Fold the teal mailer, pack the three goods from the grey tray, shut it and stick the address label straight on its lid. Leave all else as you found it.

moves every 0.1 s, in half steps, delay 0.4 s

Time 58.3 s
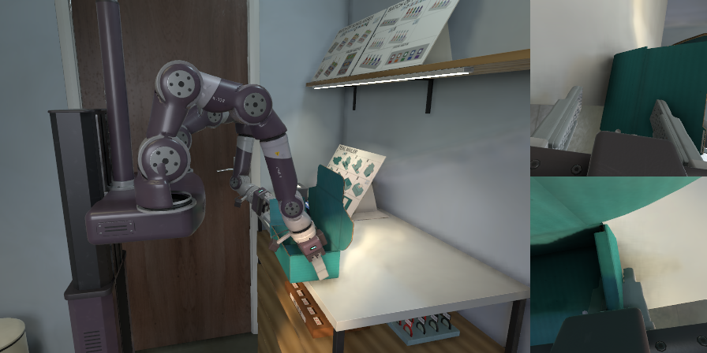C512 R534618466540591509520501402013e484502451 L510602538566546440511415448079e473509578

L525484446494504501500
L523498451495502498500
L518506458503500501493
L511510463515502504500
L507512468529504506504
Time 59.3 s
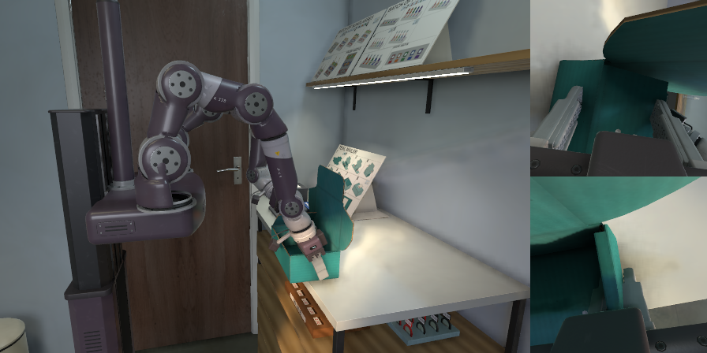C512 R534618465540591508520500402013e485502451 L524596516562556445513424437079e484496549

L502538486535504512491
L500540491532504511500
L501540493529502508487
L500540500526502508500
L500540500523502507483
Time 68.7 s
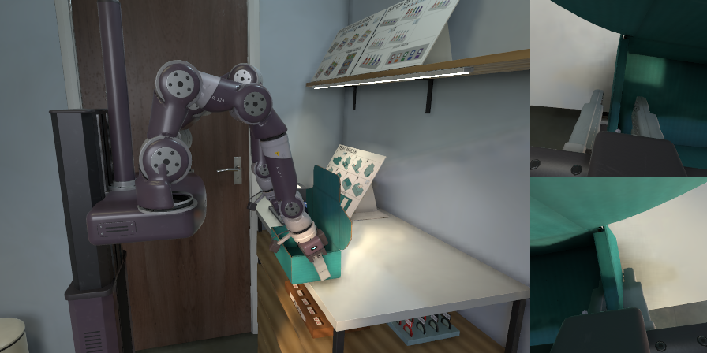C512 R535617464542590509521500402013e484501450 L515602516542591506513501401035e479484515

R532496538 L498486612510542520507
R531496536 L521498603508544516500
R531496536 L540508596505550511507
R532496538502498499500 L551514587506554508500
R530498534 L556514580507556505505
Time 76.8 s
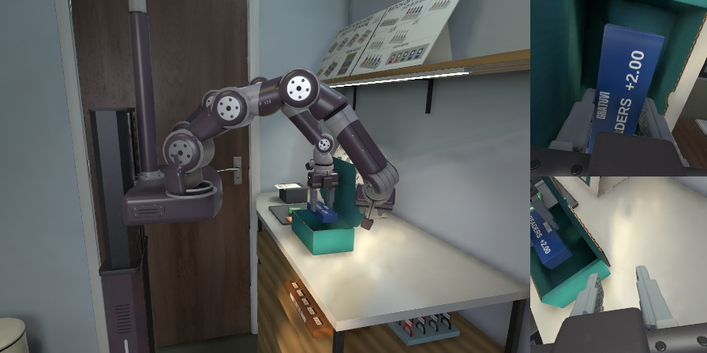C512 R571577486518558579597502476039e513493450 L544593533500600500402500478050e491491544

hold
hold
R495496504
hold
hold
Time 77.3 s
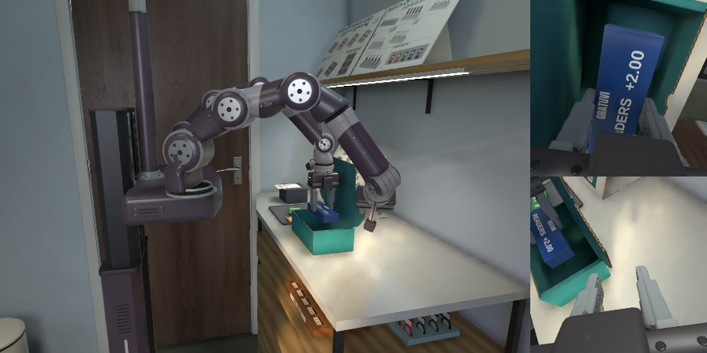C512 R571577486518557580598500478039e513494449 L544593533500600500402500478050e491491544

hold
L498532501500502500500
L499568503
L500584504
R499498503 L500580504
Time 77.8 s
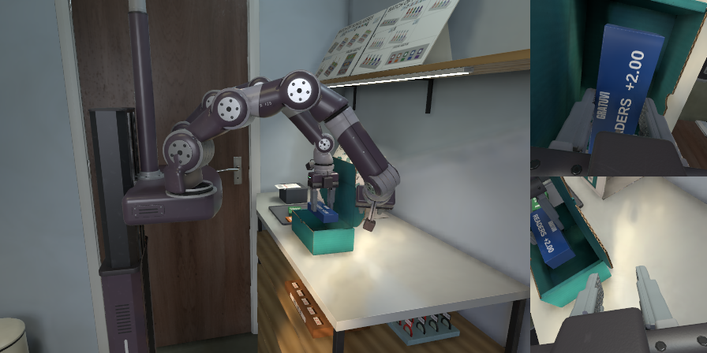C512 R571577487518557580598500478039e513494450 L544593533500600500402500478050e491491544

L499562503
L497542504
L497522504
L499512503500500500516
L498504501
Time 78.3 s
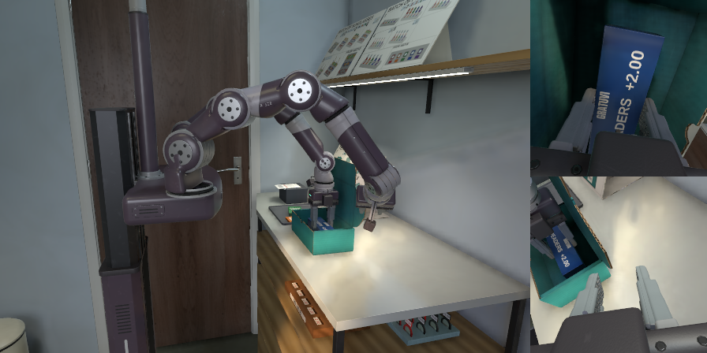C512 R571577487518557580598500478039e513494450 L544610534499600500402499479050e496502543

L498500501
hold
L498492501
L498460501
L498422505
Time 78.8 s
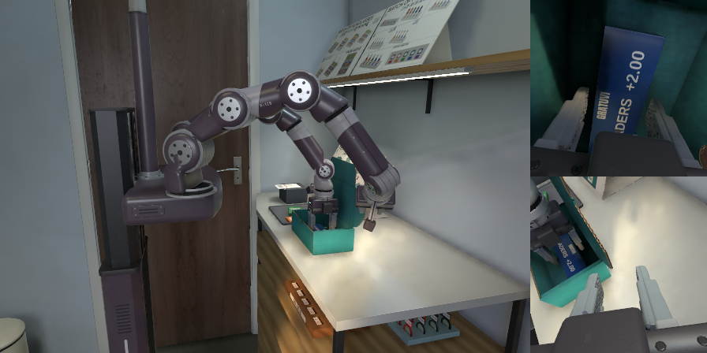C512 R571577487518557580598500478039e513494450 L545615534500600500402500479066e498507543

L491400522500504500500
L484398545500506500500
L475430581500508500500
L467466611500510500503
L462490625501514502500
L463498626501514502503
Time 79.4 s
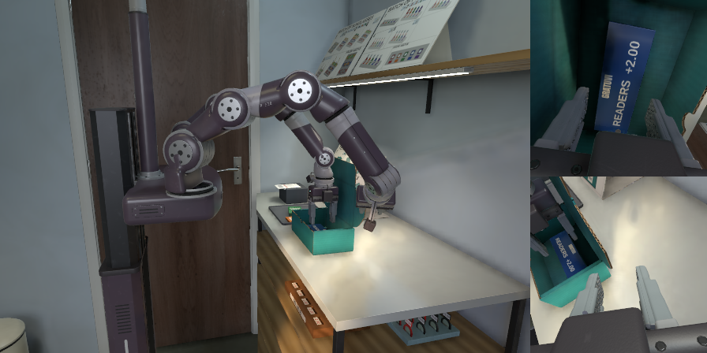C512 R571577487518557580598500478039e513494450 L544602535500600500402500480066e494497544

L463500626501514502500
L461500627501512502504
L464500628503512501500
L467502629503514501504
L469504630502514499500
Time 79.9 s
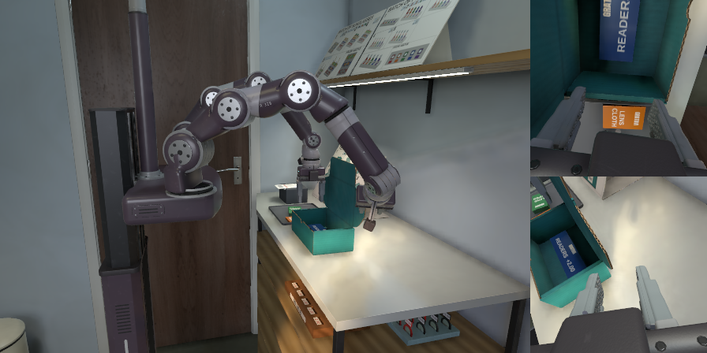C512 R571577487518557580598500478039e513494450 L537593562501600499400501490072e488485560

L471506620500512500500
L481504576501508502500
L492500530
hold
L497498499502500499500
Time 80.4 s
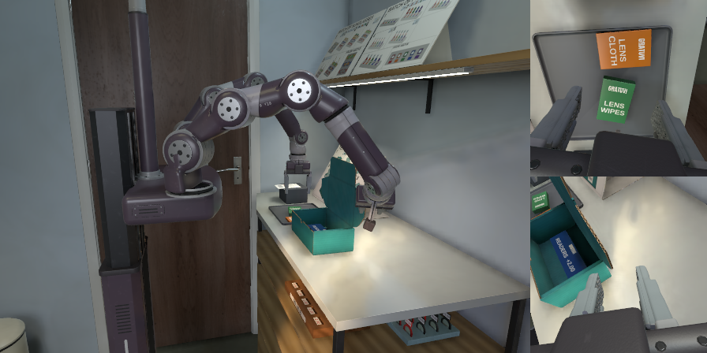C512 R571577487518557580598500478039e513494450 L528593595501600500400501502080e483485579

hold
hold
hold
hold
L503526501500498500500
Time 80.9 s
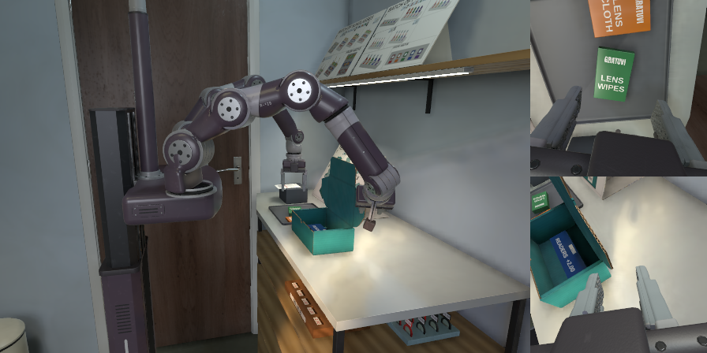C512 R571577487518557580598500478039e513494450 L526594605500600500400500506080e482486584

L506552504
L508564503500496500500
L506562504
L505562502502496499500
L503560501
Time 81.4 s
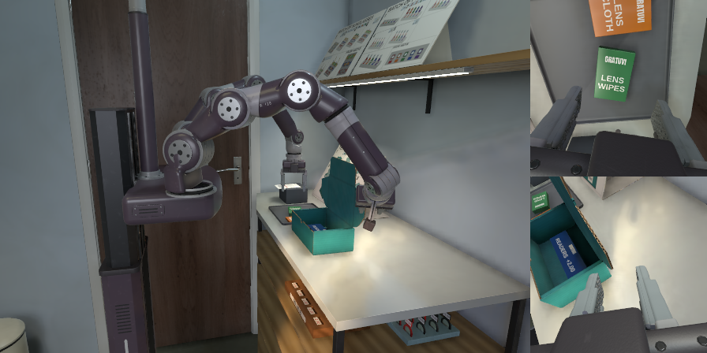C512 R571577487518557580598500478039e513494450 L526596605500600500400500505080e483488585

L500550500
L498538501
L498524501
L498512501499498498495
L497504499
